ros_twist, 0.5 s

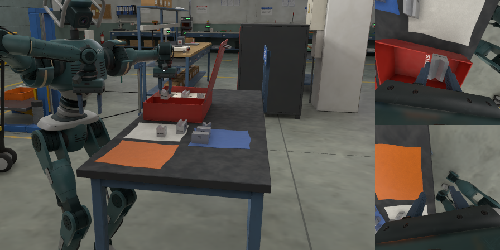R 344 -162 161, 0 0 -100, -76 -65 0, 59. L 269 335 153, 1 -1 -100, -86 -50 -1, 36. Base. Camera 1499 -964 503, -62 74 -28, 77 64 1

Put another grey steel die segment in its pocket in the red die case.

right_twist: {linear: {x: 0.000, y: 0.000, z: 0.000}, angular: {x: 0.00, y: 0.00, z: 0.00}}
right_gripper: {position: 0.059}
left_twist: {linear: {x: -0.151, y: 0.156, z: 0.001}, angular: {x: 0.00, y: 0.00, z: 0.00}}
left_gripper: {position: 0.000}
cmd_vel: {linear: {x: 0.000, y: 0.000}, angular: {z: 0.000}}
